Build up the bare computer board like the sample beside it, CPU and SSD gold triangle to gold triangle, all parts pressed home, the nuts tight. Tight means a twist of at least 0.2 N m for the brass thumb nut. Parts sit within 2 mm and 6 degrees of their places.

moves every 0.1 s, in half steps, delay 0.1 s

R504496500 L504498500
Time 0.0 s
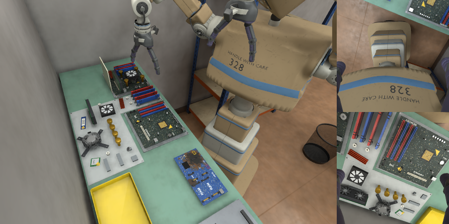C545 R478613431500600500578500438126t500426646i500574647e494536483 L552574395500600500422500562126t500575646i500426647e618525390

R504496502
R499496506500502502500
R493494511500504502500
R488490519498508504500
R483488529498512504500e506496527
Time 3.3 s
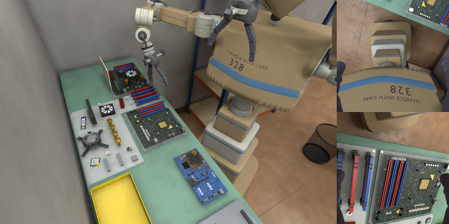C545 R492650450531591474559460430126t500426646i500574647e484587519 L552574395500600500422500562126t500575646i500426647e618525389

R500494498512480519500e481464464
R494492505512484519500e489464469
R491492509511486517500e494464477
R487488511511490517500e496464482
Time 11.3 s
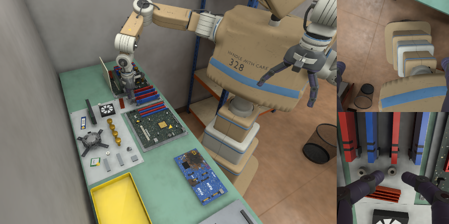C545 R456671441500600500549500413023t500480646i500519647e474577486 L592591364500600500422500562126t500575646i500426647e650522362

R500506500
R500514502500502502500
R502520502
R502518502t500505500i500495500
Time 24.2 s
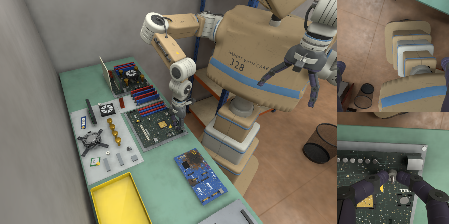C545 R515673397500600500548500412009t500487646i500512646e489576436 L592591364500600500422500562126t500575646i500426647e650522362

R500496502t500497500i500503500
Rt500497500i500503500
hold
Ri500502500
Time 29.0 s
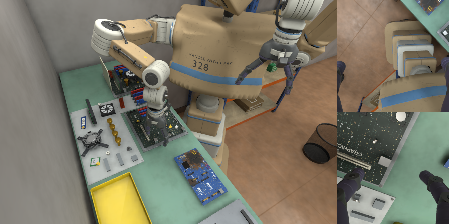C545 R493663373500600500578500437094t500443651i500554652e454570401 L577591371500600500404500528126t500575646i500426647e632522392

hold
hold
R497498501501502498500t500503500i500497500
R495498502501504498500t500513500i500488500
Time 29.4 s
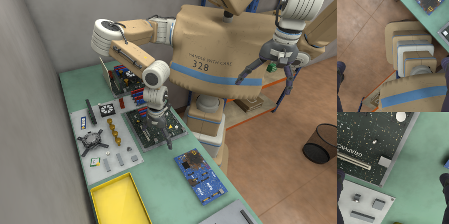C545 R493663373500600500578500437126t500426646i500574647e454570401 L577591371500600500404500528126t500575646i500426647e632522392

R493500501502506496500
R493500501502506496500t500510499i500490499
R493500501502506496500t500507499i500490499
R493498501502506496500t500505500i500490500
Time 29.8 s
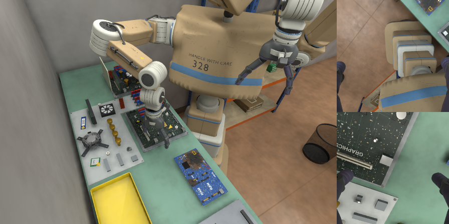C545 R492664373503600502576499434106t500439646i500561647e452571402 L577591371500600500404500528126t500575646i500426647e632522392

R494498499502506496500t500505500i500489500
R494498499502504496500t500506500i500488499
R493500501501504498500t500507500i500489495
R493500501502506496500t500508500i500488489
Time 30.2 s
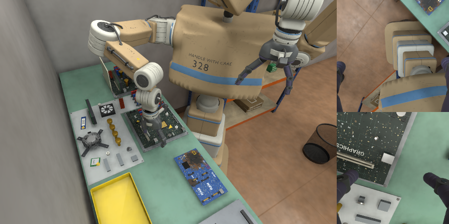C545 R490664373505600503573498431086t500446646i500548647e450572404 L577591371500600500404500528126t500575646i500426647e632522392

R489500499503510495500t500508499i500487485
R485500499504512493500t500508496i500489489
R482502500504514493500t500508493i500489494
R480502499506514492500t500509490i500492498
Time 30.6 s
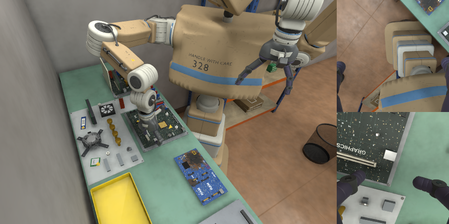C545 R488664372509599504568497427059t500456645i500531632e447573405 L577591371500600500404500528126t500575646i500426647e632522392

R479502498507514490500t500512488
R478502495507516490500t500510491
R479502496506516492500t500507495
R481502497508516493500t500505499i500499500
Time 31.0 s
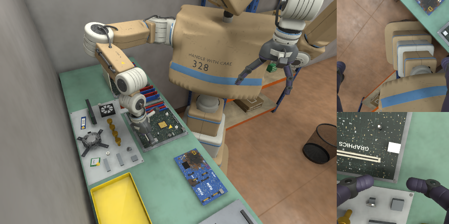C545 R483665371517598508559496420038t500470631i500524631e443576408 L577591371500600500404500528126t500575646i500426647e632522392

R480502499508516493500t500505500
R479502498508516493500t500497502i500494498
R479504498506514492500t500502500i500499500
R479504498509514491500i500501500
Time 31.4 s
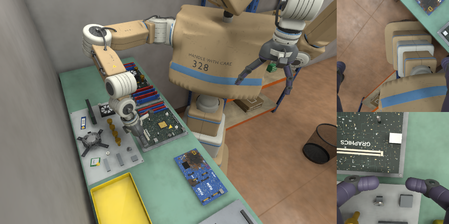C545 R479666371523597511549498413031t500474631i500522630e441578409 L577591371500600500404500528126t500575646i500426647e632522392

R481504497508514493500
R481504497508514493500
R481504497508514493500
R481502497510516494500
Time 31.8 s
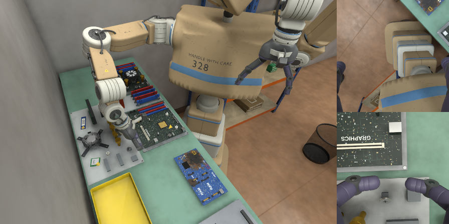C545 R474668370531594515540501408030t500476630i500523630e441580409 L577591371500600500404500528126t500575646i500426647e632522392

R480504499510514494500
R480504499510514494500
R481504497510514494500
R481504497510514494500
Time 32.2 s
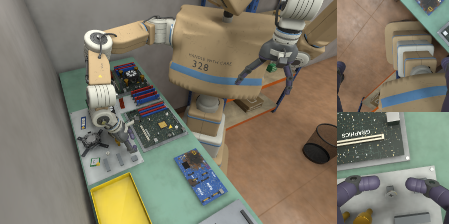C545 R470669369537591518530506405030t500476630i500523630e442582408 L577591371500600500404500528126t500575646i500426647e632522392

R483504498510512494500
R485504499509510496500
R491504500506508496500
R495504502504506497500
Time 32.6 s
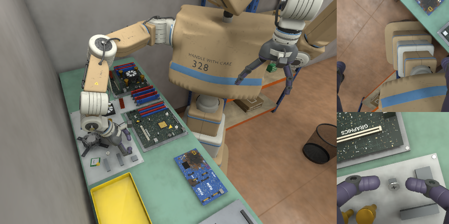C545 R466670368543588521522512403030t500476630i500523630e446585404 L577591371500600500404500528126t500575646i500426647e632522392

R496504503
R496504503503502499500
R499504502503502499500
R499506502503504499500
